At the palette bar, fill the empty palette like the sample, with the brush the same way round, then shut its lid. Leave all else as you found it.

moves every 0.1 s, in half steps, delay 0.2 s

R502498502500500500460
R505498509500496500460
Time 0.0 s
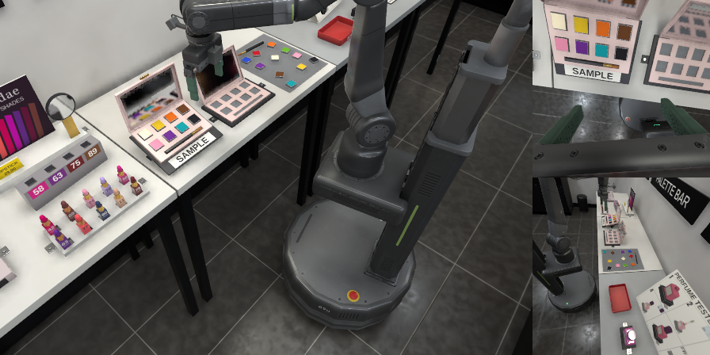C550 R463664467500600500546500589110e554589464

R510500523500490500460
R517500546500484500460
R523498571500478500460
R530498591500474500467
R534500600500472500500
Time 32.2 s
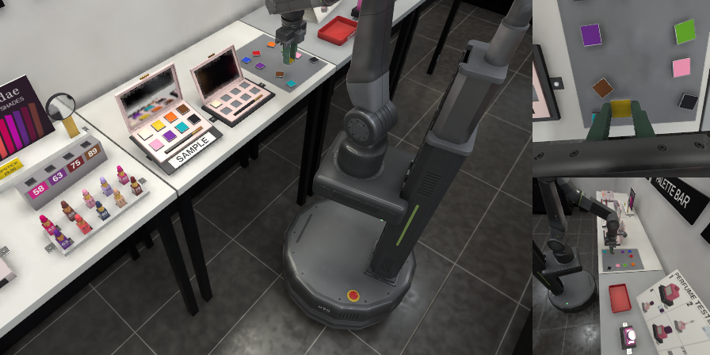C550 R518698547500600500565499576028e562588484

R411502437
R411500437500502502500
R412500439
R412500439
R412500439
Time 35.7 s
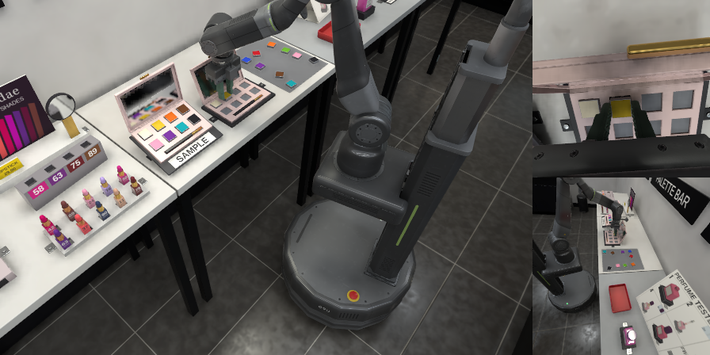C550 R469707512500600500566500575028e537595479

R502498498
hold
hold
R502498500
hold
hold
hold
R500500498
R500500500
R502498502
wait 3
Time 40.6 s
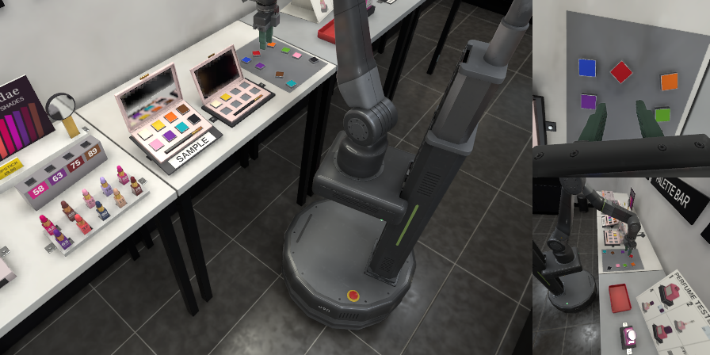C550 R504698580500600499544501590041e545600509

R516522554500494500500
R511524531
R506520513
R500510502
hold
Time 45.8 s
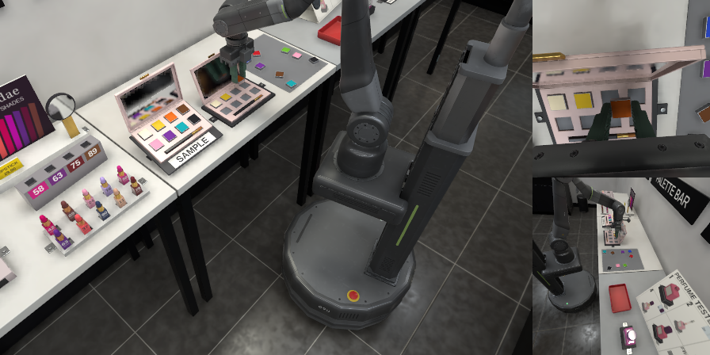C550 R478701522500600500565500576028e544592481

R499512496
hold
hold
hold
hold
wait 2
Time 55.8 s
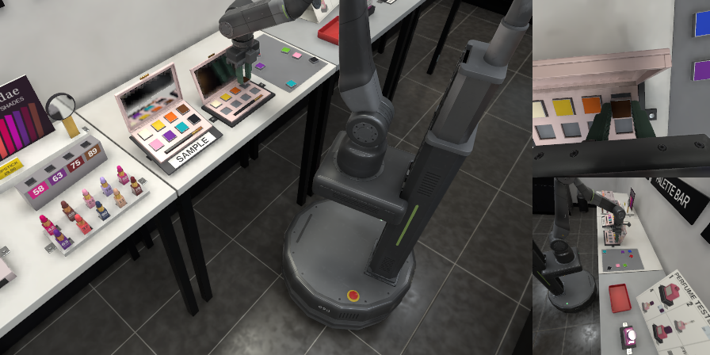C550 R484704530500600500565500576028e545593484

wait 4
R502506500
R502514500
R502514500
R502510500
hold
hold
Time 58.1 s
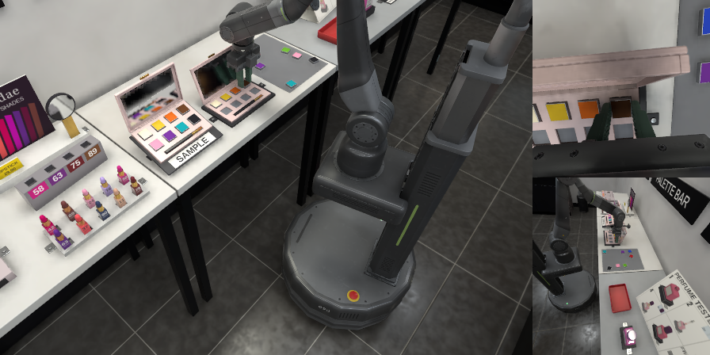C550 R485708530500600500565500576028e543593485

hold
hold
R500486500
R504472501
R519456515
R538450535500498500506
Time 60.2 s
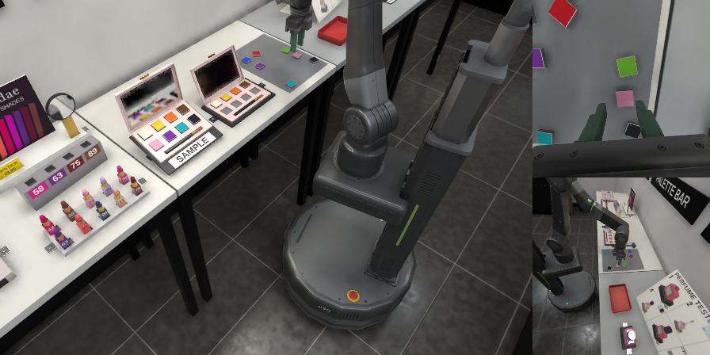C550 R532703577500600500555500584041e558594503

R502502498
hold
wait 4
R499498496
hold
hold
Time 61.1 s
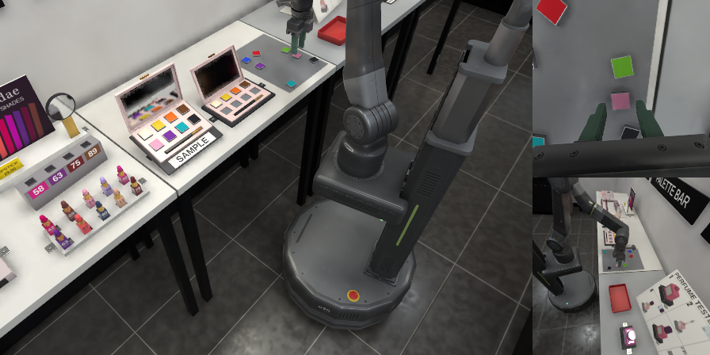C550 R532705577500600500555500583041e557594504

hold
R500508500
R500518500
R500522498
R500522498
R500516498
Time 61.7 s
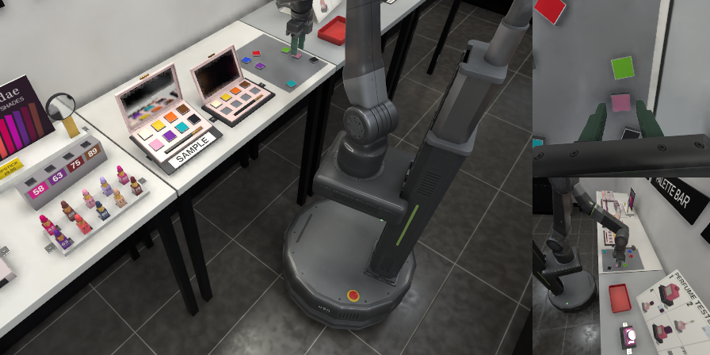C550 R532707577500600500555500583041e556595506

R502510498
hold
hold
R500498498500500500485
hold
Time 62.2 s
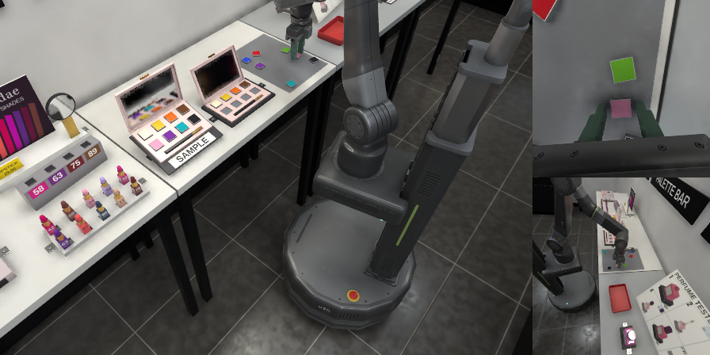C550 R532710577500600500555500583041e556596507

hold
hold
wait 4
R502486498
R499468494
R487450480
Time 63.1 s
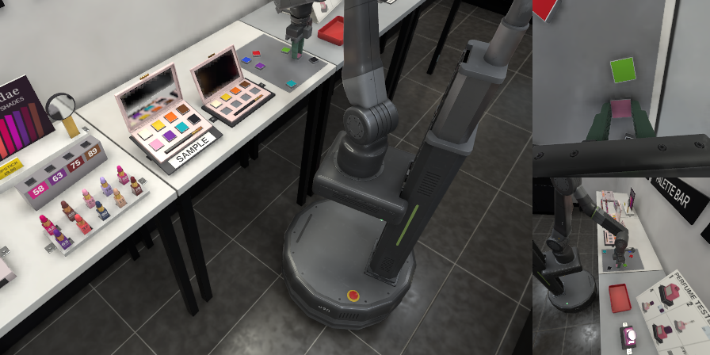C550 R532709577500600500555500584028e556595506

R472442462500502500500
R456454440500504500500
R444474424500504500500
R437490417500504500500
R434498415
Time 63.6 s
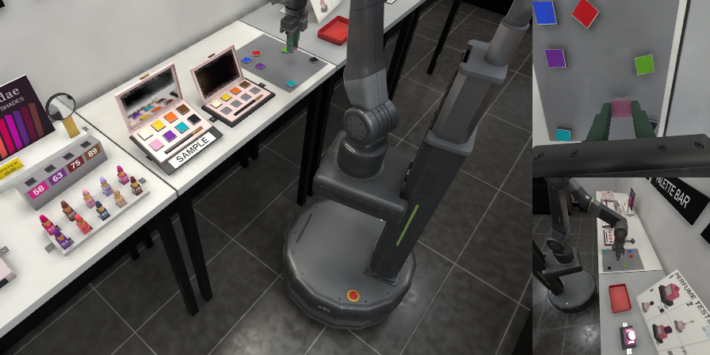C550 R524698565500600500557500582028e558591495

R436500415500504500500
R436500415
R436498415498504502500
R436498415498504502500
R434500415500504500500
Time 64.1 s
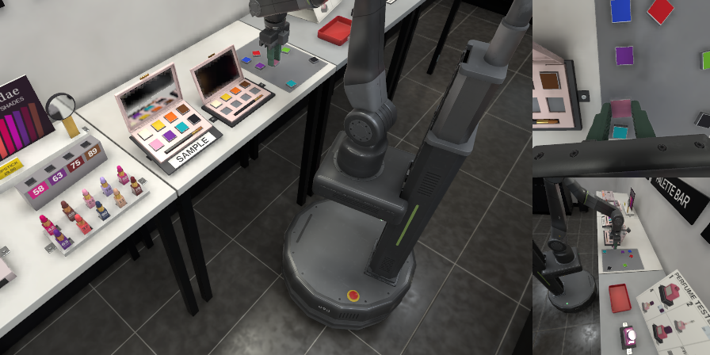C550 R506698543500600500560500580028e557589484

R434500415500504500500
R436500415498504500500
R437500417498504502500
R437500417498504502500
R437500417500504500500
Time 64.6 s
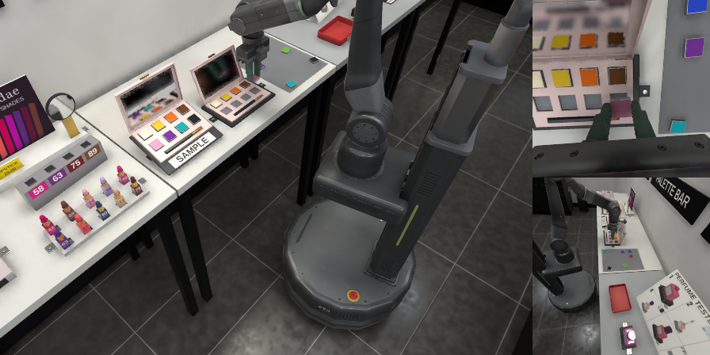C550 R489698520500600500563500578028e554589478

R437502419500504500500
R442506426498504500500
R454514438
R467520455
R480522473500502502500
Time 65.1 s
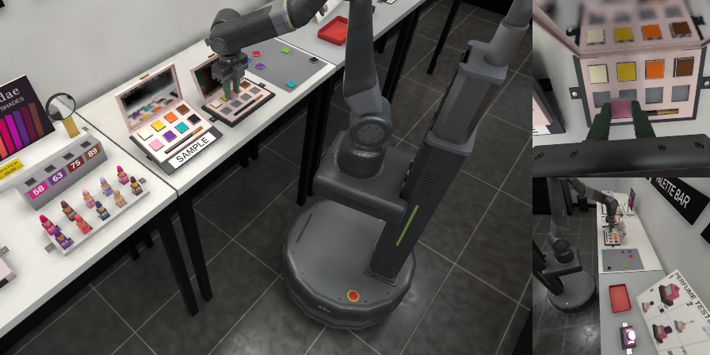C550 R474700500501600500565499576028e546591473

R490518487
R497510496
hold
hold
hold
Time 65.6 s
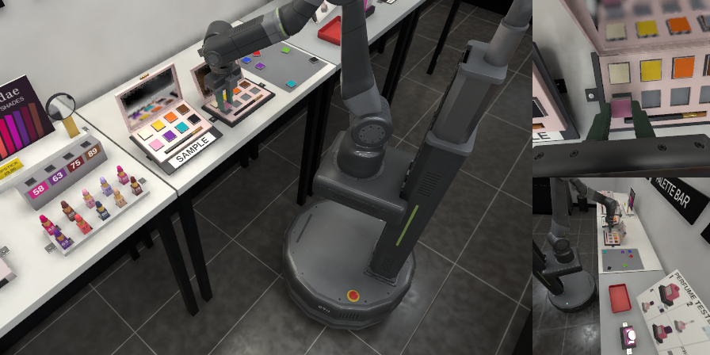C550 R470704496500600500566500575028e542592472

hold
hold
hold
R504500501
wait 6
R502506502
R502514502
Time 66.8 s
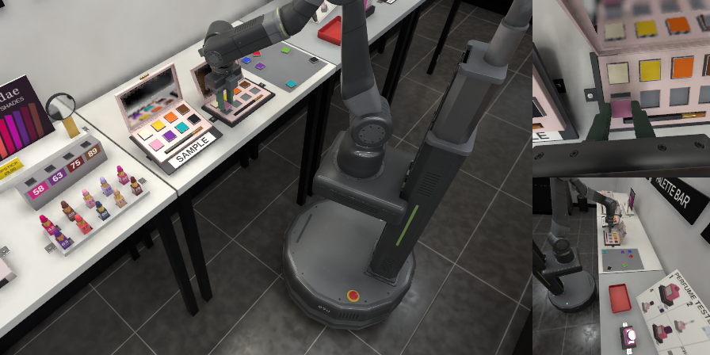C550 R471704496500600500566500575028e543592472

R500514502
R502510500
R502504500
hold
hold
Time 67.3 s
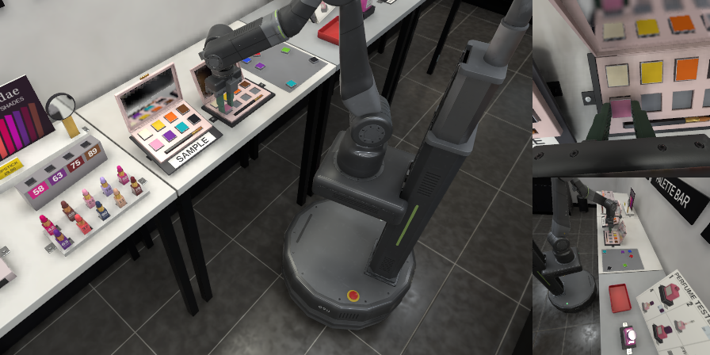C550 R471707496500600500566500575028e541593472

R502498500
hold
hold
R502498500
hold
hold
R502498502
hold
hold
R502500500
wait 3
R500500498
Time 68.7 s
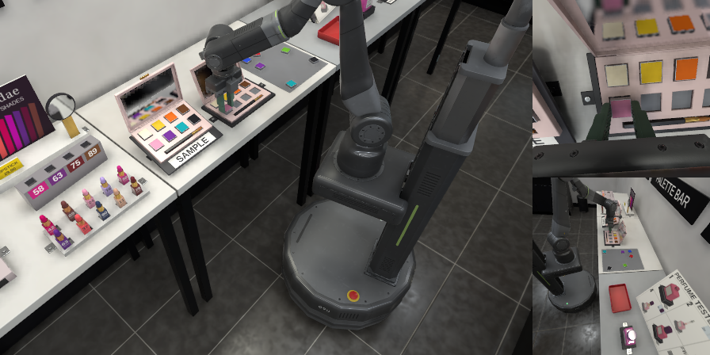C550 R471707496500600500566500575028e541593472

hold
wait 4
R504500501
hold
R502498500
hold
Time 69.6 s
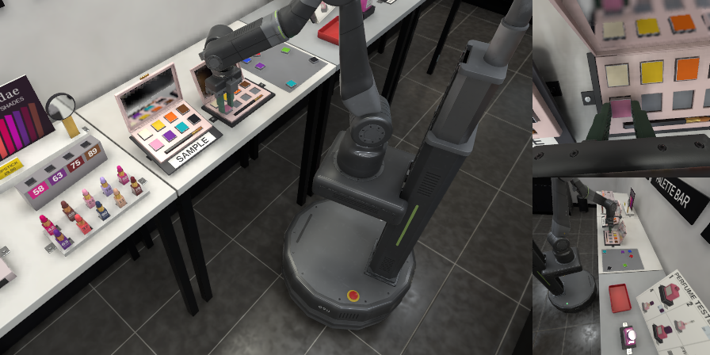C550 R471707496500600500566500575028e541593472

hold
hold
R502504500
R502508500500500500507
R502508500
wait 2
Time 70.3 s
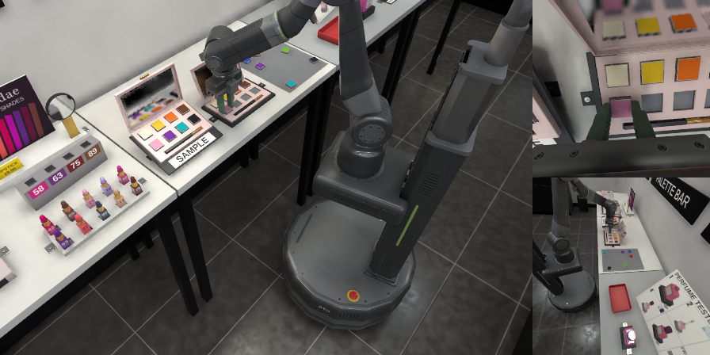C550 R471708496500600500566500575028e540593472

hold
hold
R502484500
R503468504
R514456524
R528452550500498500506
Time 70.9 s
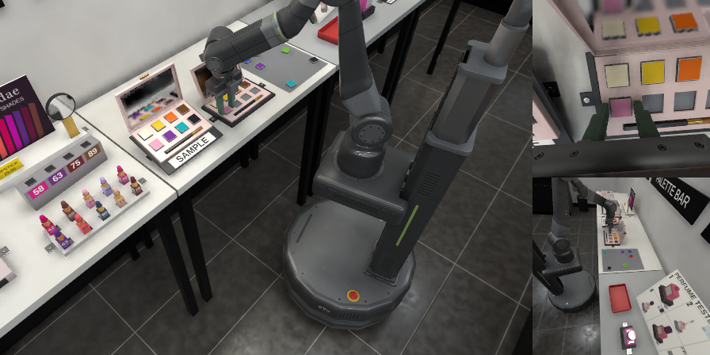C550 R471706496500600500566500575035e542592472

R540464575
R546482590
R551496595500498500500
R551498595
R551500595500498500500
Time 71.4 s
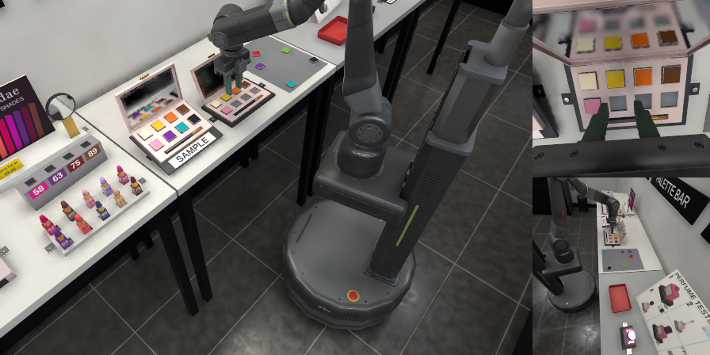C550 R479698513500600500565500576040e549590478

R549500598
R545500598502498500500
R543500599502496500500
R537500598
R528502593
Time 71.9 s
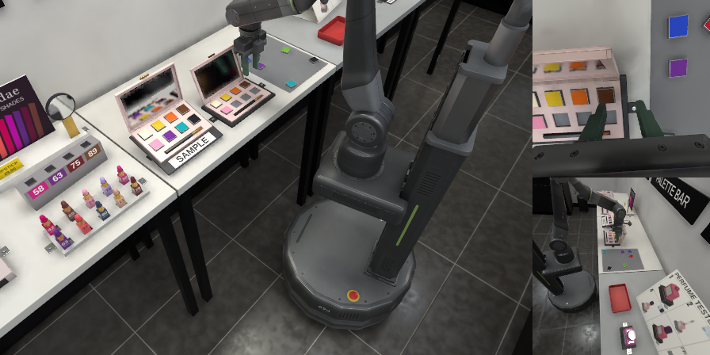C550 R492698539499600500563501577041e550591487

R519514574502498498500
R512526551
R506528527
R503522510
R502512500
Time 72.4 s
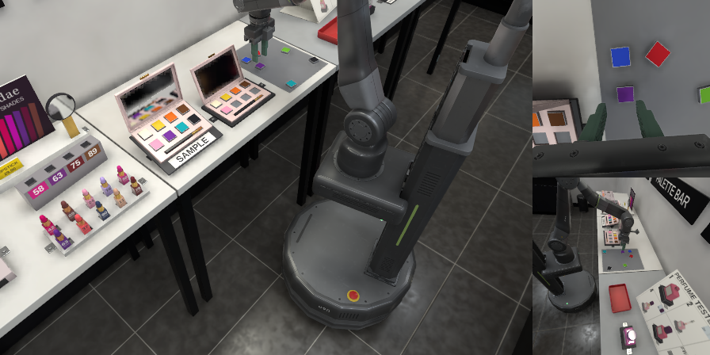C550 R498702559500600500562500578041e545595497

hold
hold
hold
hold
hold
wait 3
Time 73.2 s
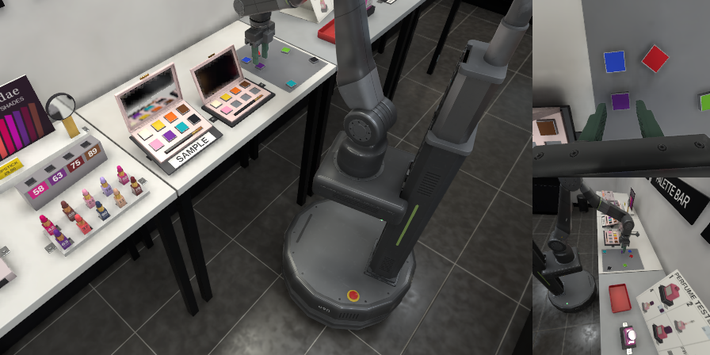C550 R498705560500600500562500578041e545596498

R502506498
R502516498
R502522498
R500522498
R500516498
R502510498
hold
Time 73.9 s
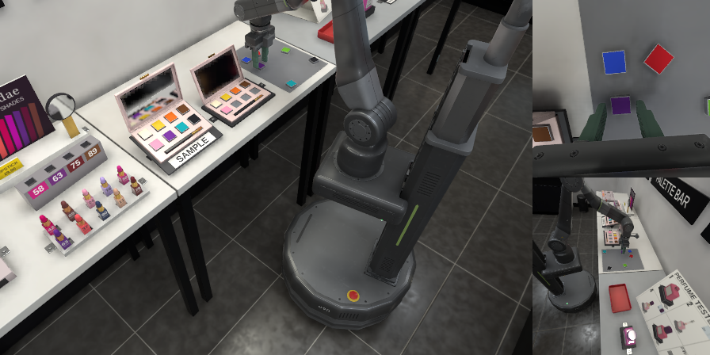C550 R498709560500600500562500578041e543597499

hold
R500498500500500500485
hold
hold
hold
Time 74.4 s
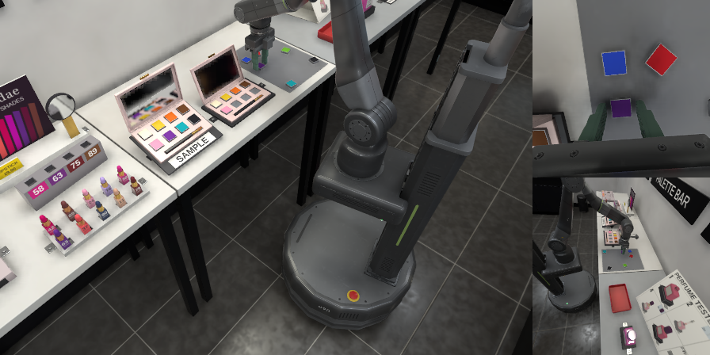C550 R498710560500600500562500578037e542597500

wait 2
R502484498
R501466494
R499446478500500502500
R493438457
R485454427500502500500
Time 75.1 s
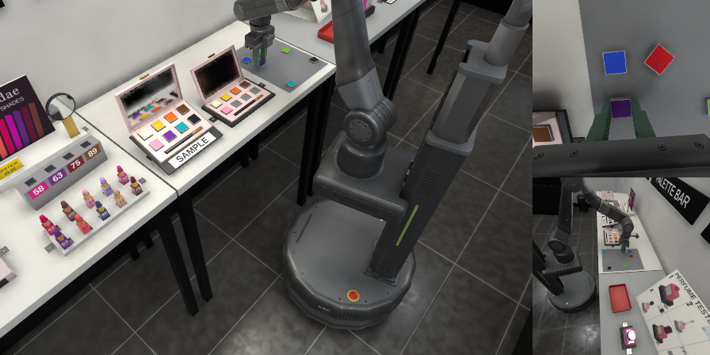C550 R498707560500600500562500578028e544596498

R477480404
R470496393500502500500
R464498394500502500500
R460498397498504500500
R458500397
